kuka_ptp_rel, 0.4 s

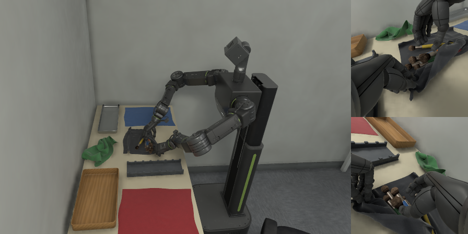R joints 72 37 -100 100 42 -42 68, 529 -54 64, -7 19 -98, 94 34 0, 31, tips 13 18 104, 18 61 105, 3 61 105, -10 61 102, -23 63 91. L joints 75 32 -120 107 8 -44 132, 474 15 22, 0 -47 -88, -100 0 0, 0, tips 12 -35 105, 18 -45 106, 2 -43 106, -11 -38 102, -23 -40 92. Torso joints 737. Base. Camera 636 1297 1069, -16 -84 -52, -99 14 7

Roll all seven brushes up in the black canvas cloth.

R: PTP_REL {A1 3.03, A2 8.61, A3 -1.94, A4 -0.21, A5 8.79, A6 2.87, A7 -7.95}
